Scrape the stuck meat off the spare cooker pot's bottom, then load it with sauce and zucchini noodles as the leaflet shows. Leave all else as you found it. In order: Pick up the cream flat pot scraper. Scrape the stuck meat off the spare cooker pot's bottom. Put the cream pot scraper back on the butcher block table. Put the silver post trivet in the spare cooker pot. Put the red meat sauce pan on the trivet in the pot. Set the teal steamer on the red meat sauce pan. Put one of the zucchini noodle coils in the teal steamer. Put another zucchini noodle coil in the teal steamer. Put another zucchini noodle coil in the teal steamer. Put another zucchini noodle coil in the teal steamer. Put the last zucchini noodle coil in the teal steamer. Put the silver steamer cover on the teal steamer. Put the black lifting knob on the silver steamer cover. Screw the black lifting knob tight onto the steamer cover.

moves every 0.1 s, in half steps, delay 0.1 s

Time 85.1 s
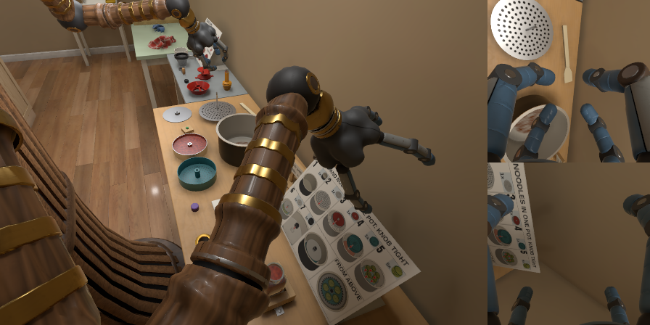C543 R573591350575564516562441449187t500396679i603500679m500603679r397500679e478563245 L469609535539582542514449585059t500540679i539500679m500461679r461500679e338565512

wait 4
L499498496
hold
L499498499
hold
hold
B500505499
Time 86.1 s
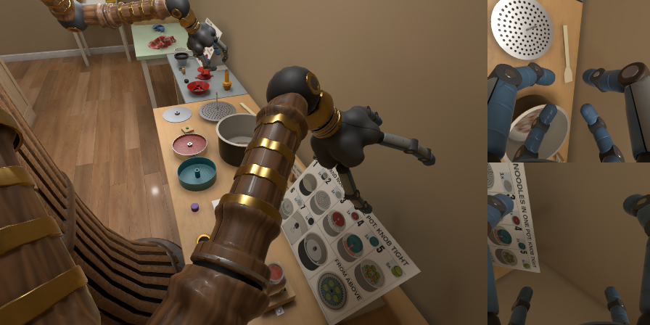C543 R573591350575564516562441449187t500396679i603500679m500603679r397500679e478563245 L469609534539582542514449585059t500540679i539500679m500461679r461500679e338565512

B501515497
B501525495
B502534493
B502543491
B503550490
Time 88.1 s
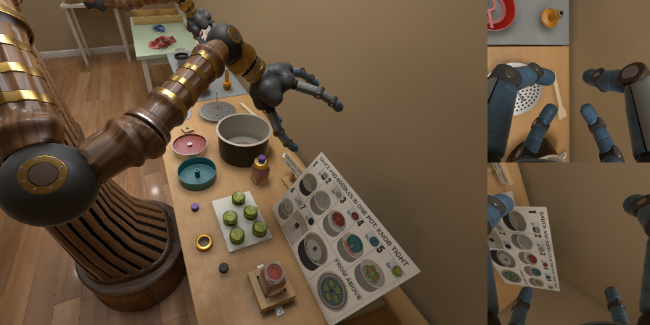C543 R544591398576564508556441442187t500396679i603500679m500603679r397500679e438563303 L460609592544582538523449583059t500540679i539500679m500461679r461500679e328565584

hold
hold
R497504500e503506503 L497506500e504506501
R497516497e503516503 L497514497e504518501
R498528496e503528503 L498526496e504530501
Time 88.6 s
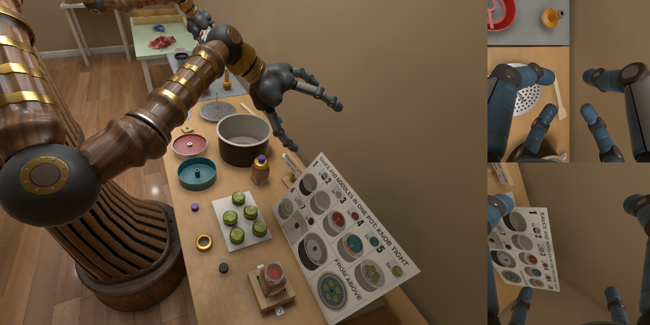C543 R544593398576564508556441442187t500396679i603500679m500603679r397500679e438565304 L460611592543582538523449583059t500540679i539500679m500461679r461500679e328566584

R500536497e503538503 L500536497e504538501
R498546499e500546503 L498546499e503544500
R497552500e499548504 L497552500e503546497
R497546500e500544503 L497546500e503544500
R497540497e503542503 L498538499e504540501
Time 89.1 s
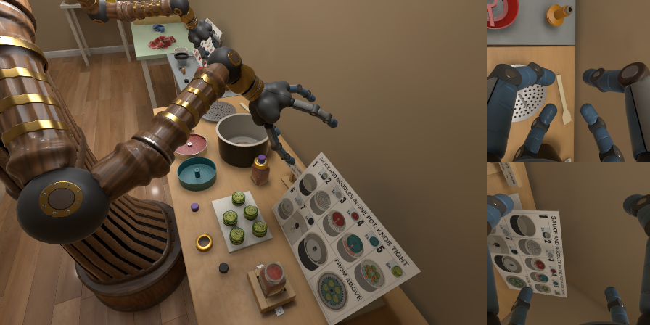C543 R544605398576564508556441442187t500396679i603500679m500603679r397500679e437574304 L460622592543582538523449583059t500540679i539500679m500461679r461500679e327576583

R497538497e503542503 L498538499e504540501
R498540499e503542503 L497540497e503540500
R498538499e504538501 L497538497e504540501
R498538499e504540501 L498536499e504540501
R498538499e503542503 L497538500e504540501
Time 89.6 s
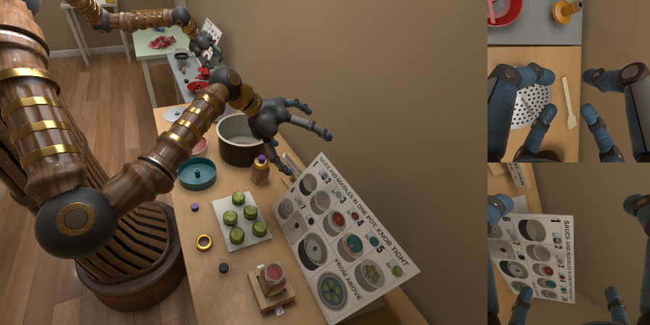C543 R544616398576564508556441442187t500396679i603500679m500603679r397500679e437586304 L460633592544582538523449583059t500540679i539500679m500461679r461500679e327587583

R497540500e503542503 L497540500e504542501
R496538499e504540501 L498538499e504542501
R497538497e504540501 L498538499e504542501
R498538499e504540501 L498538499e504542501
R498540499e503542503 L498538499e504540501
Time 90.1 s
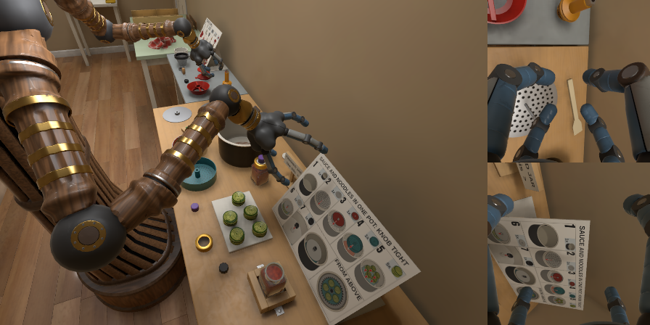C543 R544627398576564508556441442187t500396679i603500679m500603679r397500679e437597304 L460645592544582538523449583059t500540679i539500679m500461679r461500679e327598583

R498540499e503542503 L498540499e504540501
R498536499e506538502 L497536500e503540503
R498526499e510534501 L497526500e505536504
R498512499e507520501 L498512499e505522504
R497502500
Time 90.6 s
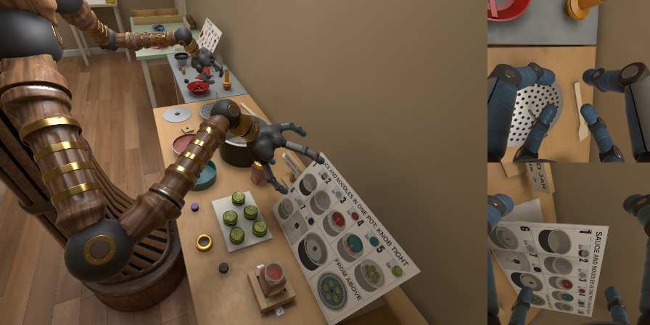C543 R544636398576564508556441442187t500396679i603500679m500603679r397500679e438608304 L460654592544582538523449583059t500540679i539500679m500461679r461500679e328609584

hold
hold
hold
L526500491497500503500
L558502481493500505500
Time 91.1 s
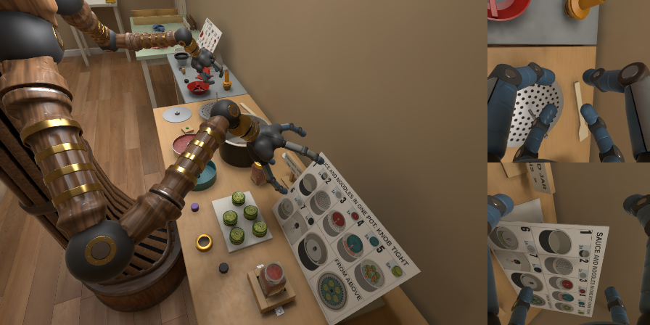C543 R543636398576564508556441442187t500396679i603500679m500603679r397500679e438608304 L462654592543582537523450583059t500540679i539500679m500461679r461500679e331610585

L582502475492502506500
L590500472491502508500
L594500470488500508500
L593500471487500510500
L589504473484502515500
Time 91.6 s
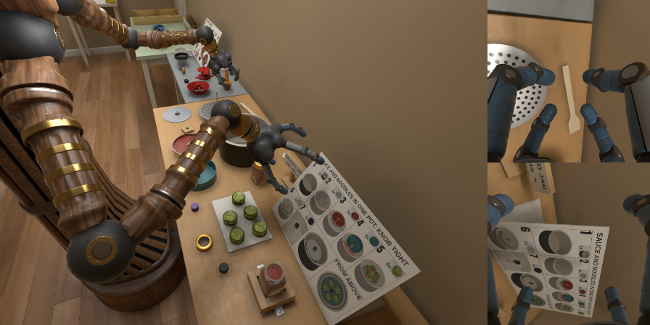C543 R544636398576564508556441442187t500396679i603500679m500603679r397500679e438608304 L487655584536589528528462588059t500540679i539500679m500461679r461500679e361606587

L583510476482502521500
L576518478479500524500
L569528480479500527500
L558542484481500526500
L544552488482500524500
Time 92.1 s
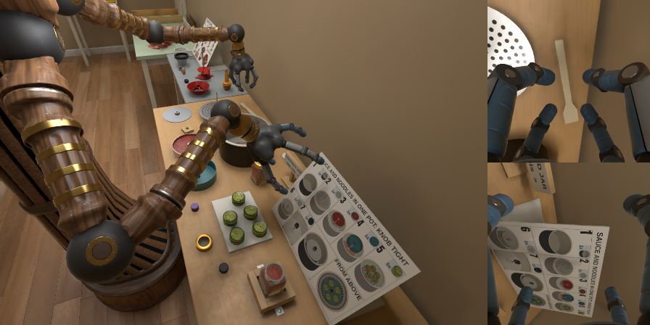C543 R544636398576564508556441442187t500396679i603500679m500603679r397500679e438608304 L506661579515598511534485593059t500540679i539500679m500461679r461500679e388598584

L525550492485500521500
L508540497490500515500
L500522500495500506500
hold
hold
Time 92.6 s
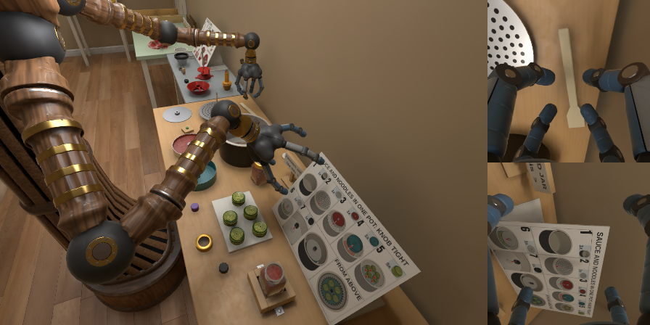C543 R544636398576564508556441442187t500396679i603500679m500603679r397500679e438608303 L510672577500600500535500594059t500540679i539500679m500461679r461500679e406595575

hold
L492530509
L489560517
L484572518500498500500
L486568517
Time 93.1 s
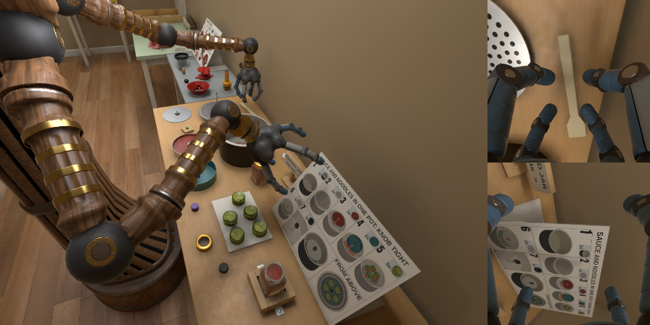C543 R544636398576564508556441442187t500396679i603500679m500603679r397500679e438608303 L509680579500600500535500594059t500540679i539500679m500461679r461500679e405598574

L487564512e507516485
L491558508
L496546505
L497538500
L497520500
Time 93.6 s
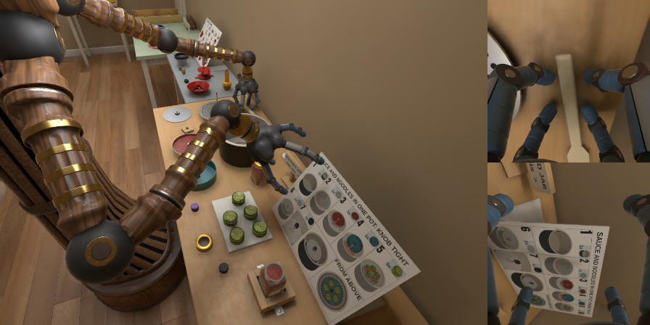C543 R544636398576564508556441442187t500396679i603500679m500603679r397500679e438608303 L507696581500600500535500594059t500539679i539500679m500461679r461500679e405603570

hold
Li501500501
Lm500499501r499500501
Lt500498501i499500501m500501501r502500501
Lt500492500i493500500m500507500r507500500
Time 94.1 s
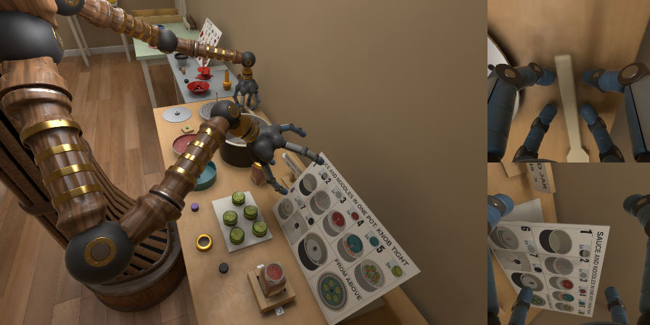C543 R544636398576564508556441442187t500396679i603500679m500603679r397500679e438608304 L507696582500600500535500594059t500539679i539500678m500461678r461500679e406603570

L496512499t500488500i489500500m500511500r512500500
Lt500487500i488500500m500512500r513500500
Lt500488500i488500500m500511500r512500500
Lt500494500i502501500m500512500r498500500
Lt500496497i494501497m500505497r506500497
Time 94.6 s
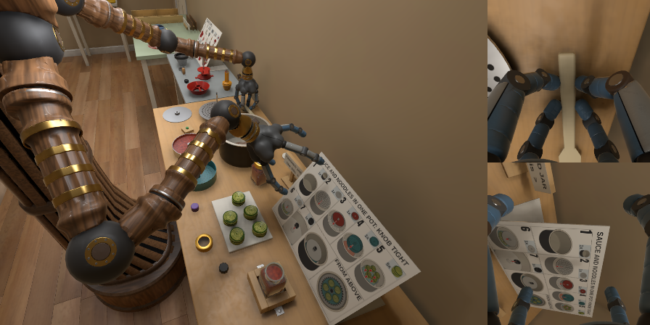C543 R544636398576564508556441442187t500396679i603500679m500603679r397500679e438608304 L508696582501600501535499594033t500525680i528499680m500472680r473500680e406603570

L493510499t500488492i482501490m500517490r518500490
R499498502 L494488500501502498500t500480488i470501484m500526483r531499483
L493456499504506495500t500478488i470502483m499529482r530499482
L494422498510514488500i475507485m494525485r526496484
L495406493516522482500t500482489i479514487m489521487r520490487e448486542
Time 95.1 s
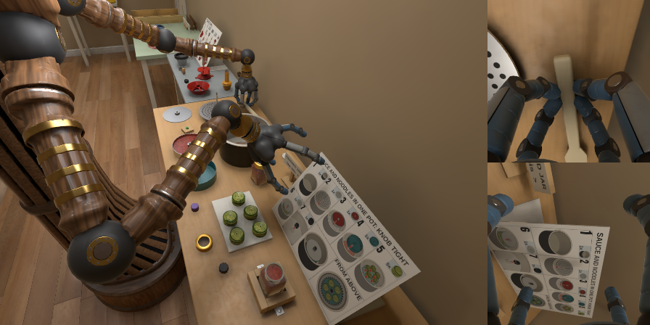C543 R544637398576564508556441442187t500396679i603500679m500603679r397500679e438608303 L507690582503600503538496593019t500520676i519490675m507481674r484508674e403603572

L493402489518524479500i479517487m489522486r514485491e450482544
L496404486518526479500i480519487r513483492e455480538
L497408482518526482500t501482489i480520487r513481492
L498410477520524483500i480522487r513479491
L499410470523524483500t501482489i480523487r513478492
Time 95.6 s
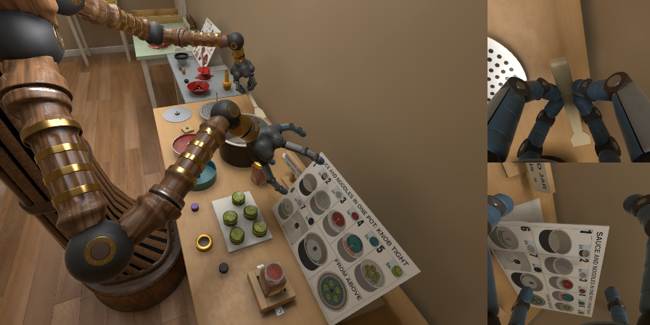C543 R544636398576564508556441442187t500396679i603500679m500603679r397500679e438608303 L507665578525595518555471578019t500520676i519490674m505481674r486509672e388599583

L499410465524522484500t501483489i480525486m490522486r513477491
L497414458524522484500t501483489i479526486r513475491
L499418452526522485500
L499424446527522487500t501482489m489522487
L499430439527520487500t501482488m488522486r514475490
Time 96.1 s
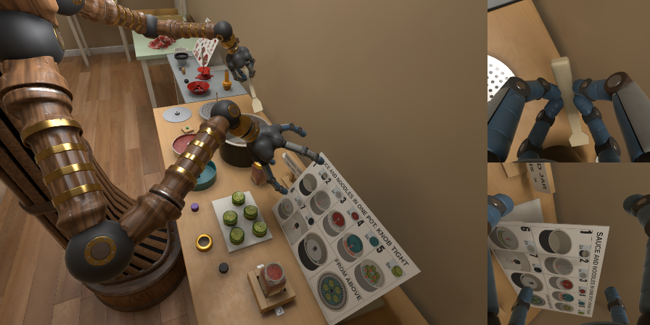C543 R544636398576564508556441442187t500396679i603500679m500603679r397500679e438608303 L508641568544584533563445555019t500520676i519490674m505481674r486509672e383593589

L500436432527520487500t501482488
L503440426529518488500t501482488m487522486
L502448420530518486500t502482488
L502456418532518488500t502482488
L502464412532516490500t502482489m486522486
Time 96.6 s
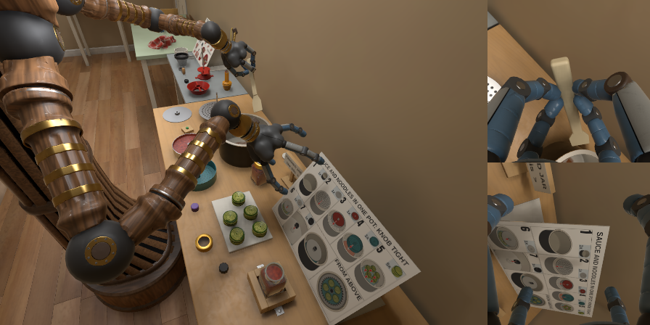C543 R544636398576564508556441442187t500396679i603500679m500603679r397500679e438608303 L510624548561566544562426525019t500520676i519490674m505481675r486509672e390585590

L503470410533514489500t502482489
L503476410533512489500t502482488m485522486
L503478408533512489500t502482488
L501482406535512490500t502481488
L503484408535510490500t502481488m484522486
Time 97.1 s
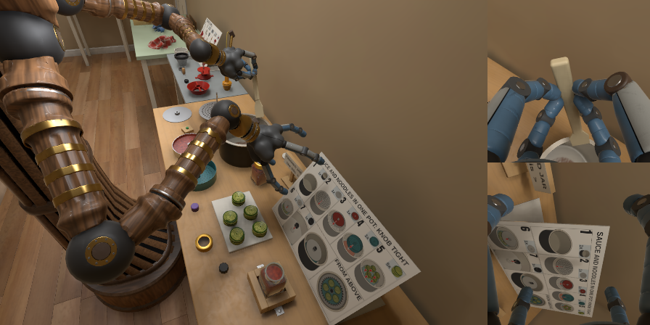C543 R544636398576564508556441442187t500396679i603500679m500603679r397500679e438608303 L511616523573544553556417492019t500520676i519490674m505481675r486509672e410579580

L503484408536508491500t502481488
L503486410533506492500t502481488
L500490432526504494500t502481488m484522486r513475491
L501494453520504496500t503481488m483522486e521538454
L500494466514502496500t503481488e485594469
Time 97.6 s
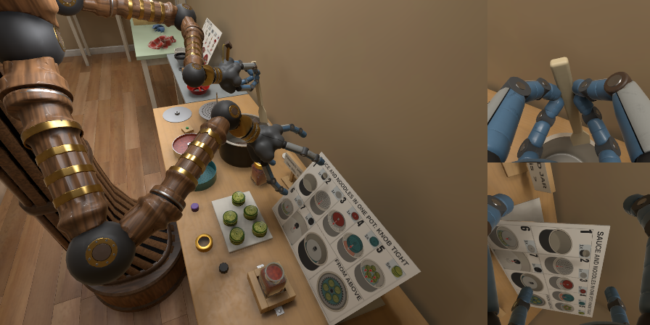C543 R544637397576564508556441442187t500396679i603500679m500603679r397500679e438608304 L513612501579522558548420464019t500520676i519490674m504481675r486509673e432574561

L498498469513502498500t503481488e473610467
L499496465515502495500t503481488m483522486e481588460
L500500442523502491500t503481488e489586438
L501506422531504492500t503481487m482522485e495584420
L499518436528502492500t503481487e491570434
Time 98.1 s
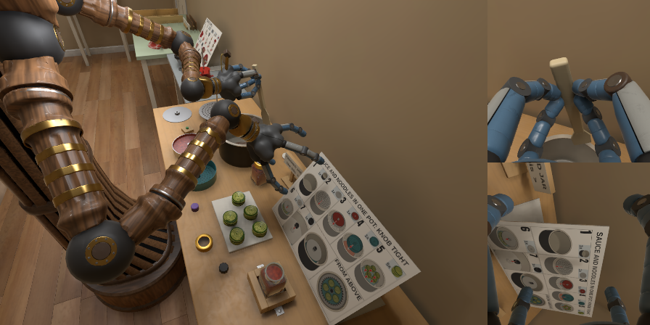C543 R544636398576564508556441442187t500396679i603500679m500603679r397500679e438608303 L514612486580507559545427448019t500520676i518490674m504481675r486510673e429603544

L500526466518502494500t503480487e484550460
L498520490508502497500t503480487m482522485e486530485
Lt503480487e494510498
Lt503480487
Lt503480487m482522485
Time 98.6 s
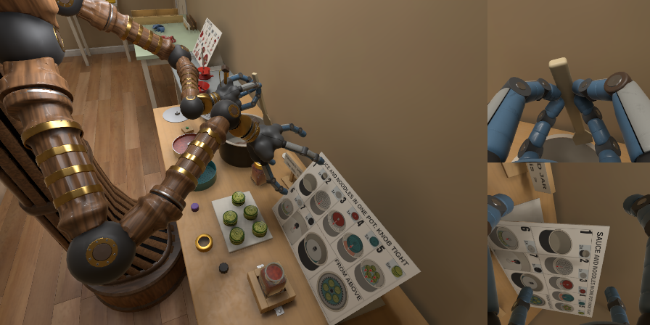C543 R544636398576564508556441442187t500396679i603500679m500603679r397500679e438608304 L514615481581500559543431442019t500520676i518490674m503481675r486510673e426610539

L497504497t503480486m481522485
L484530479t503480486e475546474
L470562458t503480486e443592446
L462586446t500483490i479510486m497522486r518490488e422610431
L460584448t500484491i481512488m501524485r519490487e415602427
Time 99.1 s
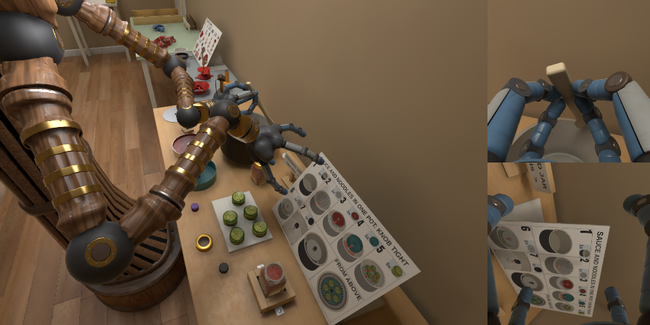C543 R544636398576564508556441442187t500396679i603500679m500603679r397500679e438608304 L510623475580500559543431442019t500519675i517489673m500480675r485510673e421619533

L459584446e409594425
L459582446t500483491i483515490r519488487e407582421
L460580448t500479487m503515490r500500501e410570421
L462576449i484513491m501515490r502498500e424552429
L475562468e442534451
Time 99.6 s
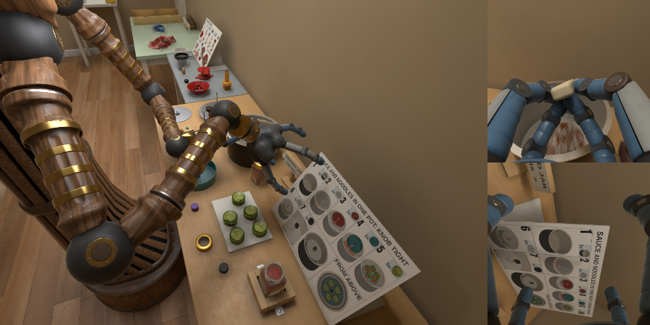C543 R544636398576564508556441442187t500396679i603500679m500603679r397500679e438608304 L500645460580500560543431442012t500521677i515489672m499489671r500503664e397643512

L488540490e467518474
L496518502t500482489i486515492m502512492r500496501
Lt500484490i489515494m502509494r497496503
Lt500486492i493515497m502505497r494496505
Li493516497
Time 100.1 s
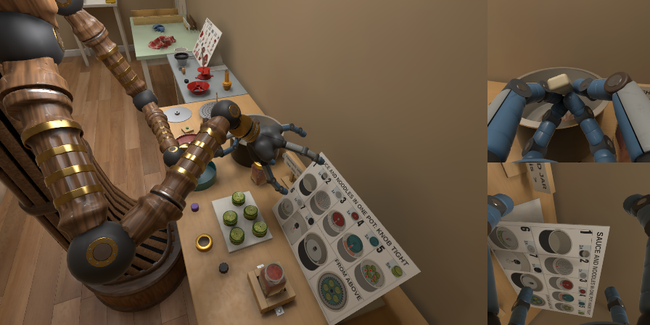C543 R544636398576564508556441442187t500396679i603500679m500603679r397500679e438608304 L498653457581500559543431442012t500521677i515489673m498489672r499504664e389648506

L497500500m502506496
L496502502
L496504502t500487493i488511494m502507495r497497503
Li488511493r498497501
Lt500486492i488511493m502508494r499497501
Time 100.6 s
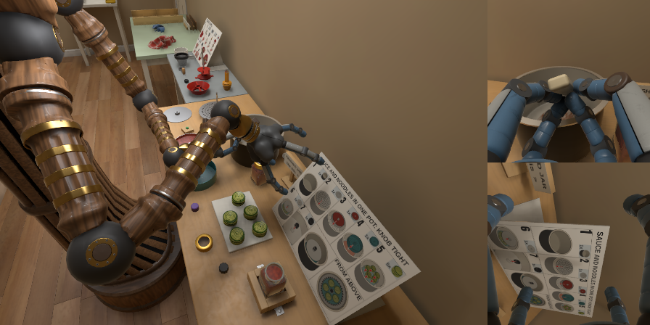C543 R544636398576564508556441442187t500396679i603500679m500603679r397500679e438608304 L498654457581500559543431442012t500521677i515488673m498489672r497504666e388648506

hold
Lt500485492i487512493m502509494r500496501
Lt500485491i487512492r501496500
Lt500483491i484512492m502512493r502496500
Li484512491r503497499
L497498503
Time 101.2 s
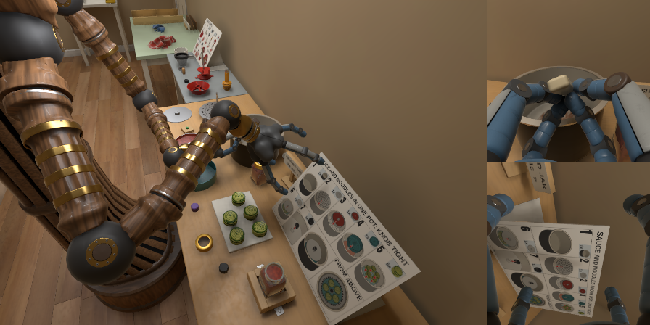C543 R544636398576564508556441442187t500396679i603500679m500603679r397500679e438608304 L498654457581500559543431442012t500520677i515488672m498489671r498503666e388648506

hold
Lt500487493i490512495m502506496r497496503
Lm502505497
Li491513496r496496503
Lt500488493m502505497
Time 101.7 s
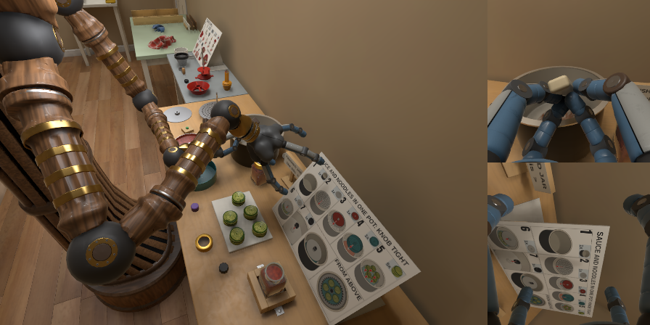C543 R544636398576564508556441442187t500396679i603500679m500603679r397500679e438608304 L498654457581500559543431442012t500520678i515488673m498489672r498504667e388648506

L497502503i491513496
L497504503i491512495
L497502500
hold
Lt500487493i490512495m502506496r499496502
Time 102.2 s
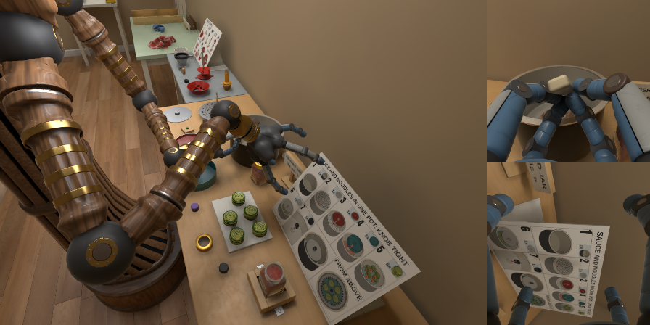C543 R544636398576564508556441442187t500396679i603500679m500603679r397500679e438608304 L498654457581500559543431442012t500520678i515488673m498489672r497504667e388648506

hold
Lt500486492i489512494m502507495r500496500
L497502503m502508495
L496504502i488512494
Li488512493m502508494r500496500
Lt500485491i487512493m502509494r501496500
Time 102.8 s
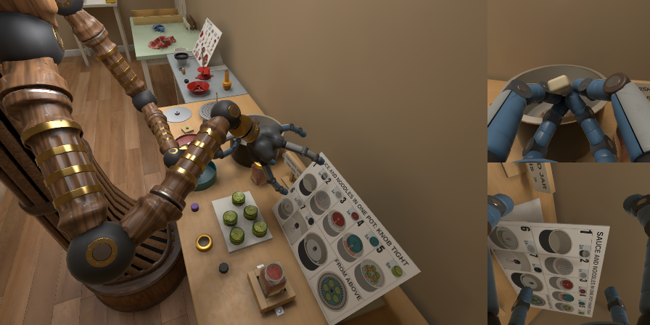C543 R544636398576564508556441442187t500396679i603500679m500603679r397500679e438608304 L498655457581500559543431442011t500520678i514488673m498489672r497504667e388648506

L499498502
Lt500484490i486512492m502510493r502496499
L499500502
L496502502
L496502502t500484490i485513491m502511492r503496498
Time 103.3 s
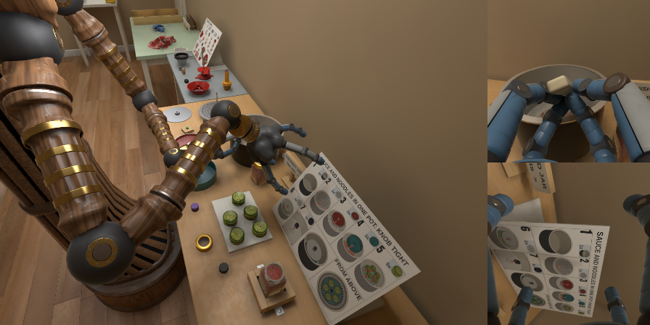C543 R544636398576564508556441442187t500396679i603500679m500603679r397500679e438608304 L498655457581500559543431442011t500520677i514488673m498489672r497504667e388648506

Lt500488493i491513495m502505497r497496502
Lt500489494i492513496m502504498r496496503
Lr497496503
Lt500488493i491512495m502506496r498496502
L511500512
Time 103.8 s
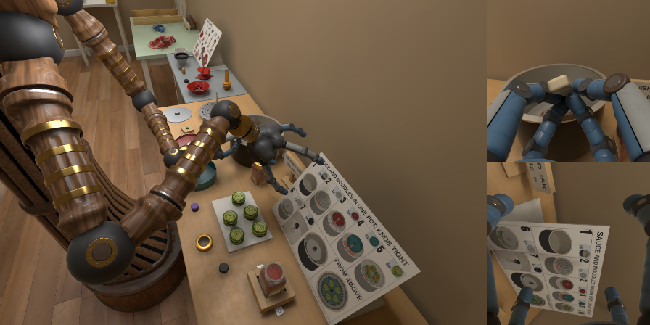C543 R544636398576564508556441442187t500396679i603500679m500603679r397500679e438608304 L498656457581500559543431442012t500520678i515488673m498489672r496504668e388648505

L542500534t500487493i490512495r500496501
L568498553i489512494m502507495r500496500
L577500563t500485491i486512492m501509494r502496499
L576502562t500483490i484512491m502511493r504496498
L574502561m501511493r504496498
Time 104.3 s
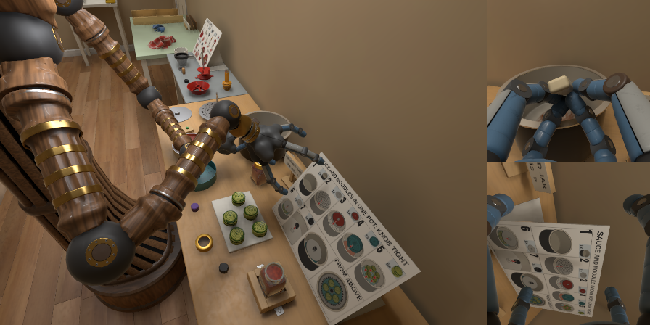C543 R544637398576564508556441442187t500396679i603500679m500603679r397500679e438608304 L513656468580500559543431442010t500520678i515488673m499490671r497504667e393646509

L574500558t500481490i483512491m501511493r505496498
L574500558r504495498
L549508544
L497516510t500482490i482511490m498506495r501493501
L444518470t500484491i484511492m498504497r498493503
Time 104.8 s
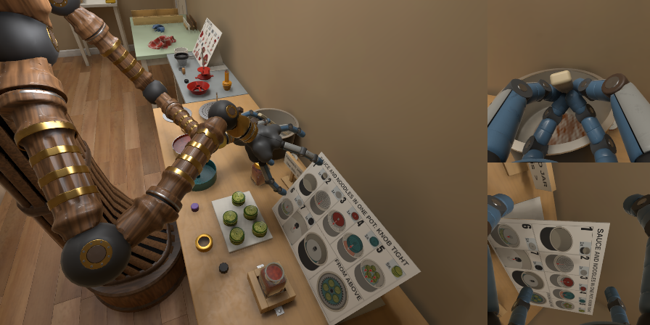C543 R543636397576564508556441442187t500396679i603500679m500603679r397500679e438608304 L525654478580504560547433443006t500520679i517489675m502494671r500507666e400641513

L407518442502504488500t500485492i486511493m498502498r496493504e453528484
L397510436t500486493i488511494m498500499r495493504e459524478
L398498434t500488494i491512496m500501499r494493505
L401494434t500489494i493512497m501501499r494495504
L403498435m501501499
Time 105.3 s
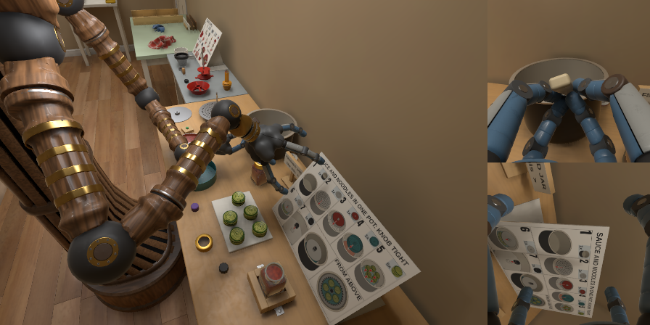C543 R544636398576564508556441442187t500396679i603500679m500603679r397500679e438608304 L504656463581501559543431442011t500520679i516488675m499489673r497504669e390647509

L439500464t500490494i494512497m501501499r495496503
L513500519t500491495i494512497
L572500564r497497502
L593498576t500490494i492511496r500498500
L591498575t500489494m501504498
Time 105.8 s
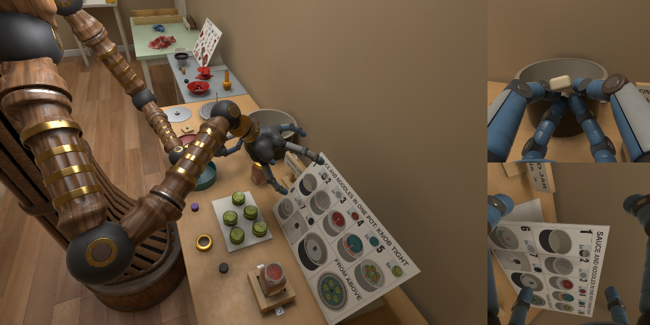C543 R544636398576564508556441442187t500396679i603500679m500603679r397500679e438608304 L504657465580500559543431441013t500520679i517489675m499487674r491502672e387648508

L588496573i491511496r502498499
L588496573t500488494i490511495m501505497r503498498e545472533
L590498577e549468532
L558506558t500489494i488511494m495496502
L487516510
